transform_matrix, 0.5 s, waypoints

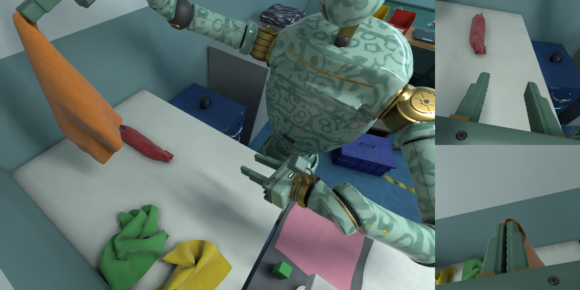R 712 -350 1265, 92 14 -36, 16 -99 1, 2. L 504 30 988, -2 -92 -40, -100 2 0, 43. Base. Camera 761 140 1405, -45 -41 -79, -71 71 4
right matrix: 0.356 0.157 0.921 0.712 0.063 -0.988 0.144 -0.350 0.932 0.007 -0.361 1.265; gripper: 0.002
left matrix: -0.010 -1.000 -0.015 0.504 -0.399 0.018 -0.917 0.030 0.917 -0.004 -0.399 0.988; gripper: 0.043
base: 0.000 0.000 0.000

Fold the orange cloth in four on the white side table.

right matrix: 0.342 0.162 0.926 0.709 0.063 -0.987 0.150 -0.344 0.938 0.007 -0.347 1.273; gripper: 0.003
left matrix: -0.010 -1.000 -0.015 0.504 -0.399 0.018 -0.917 0.031 0.917 -0.004 -0.399 0.988
